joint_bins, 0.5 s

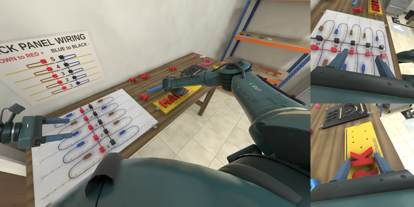R joints 83 37 -114 73 42 -84 -58, 591 -414 41, 29 -74 -60, -93 -37 0, 66. L joints 34 70 -42 104 -62 56 -63, 451 240 120, 22 -77 -60, -96 -28 0, 77. Torso joints 425. Base. Head -20 46. Camera 105 -28 505, 65 -24 -72, -35 -94 0

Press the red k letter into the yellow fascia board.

122 127 130 120 130 137 126 130 129 126 127 127 127 129 129 179 128 128 128 128 128 128
